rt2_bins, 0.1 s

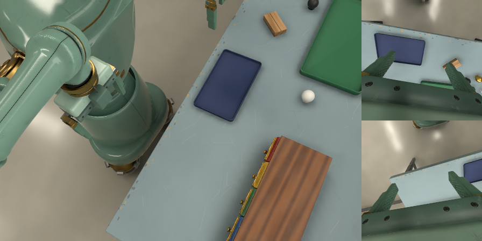R 393 -204 259, 0 0 -100, 0 100 0, 110. L 456 204 207, 0 0 -100, 0 100 0, 110. Base. Camera 733 -325 844, -29 29 -91, 84 54 -9

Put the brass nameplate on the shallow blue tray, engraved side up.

0 128 128 128 128 128 128 0 128 128 128 128 128 128 0 124 128 132
